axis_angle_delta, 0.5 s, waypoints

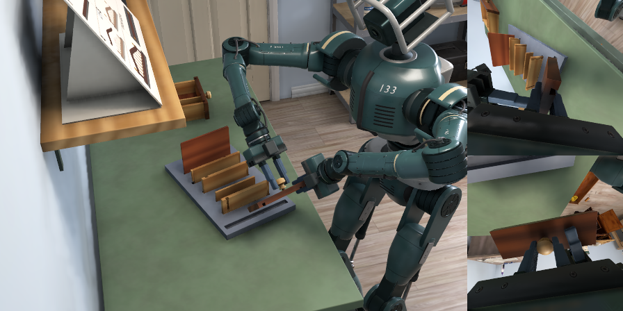R 427 -19 167, 0 70 -71, -100 -4 -3, 28. L 374 -2 139, 21 -69 -69, 0 71 -71, 16. Base. Camera 1258 1126 1281, -42 -70 -58, -83 55 -6

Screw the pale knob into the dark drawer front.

right position: 0.0 0.0 0.0; rotation: -0.01 0.70 -0.72 65.4; gripper: 0.0
left position: 0.0 0.0 0.0; rotation: 0.12 -0.38 0.92 0.2; gripper: 0.1
base: 0.0 0.0 0.0
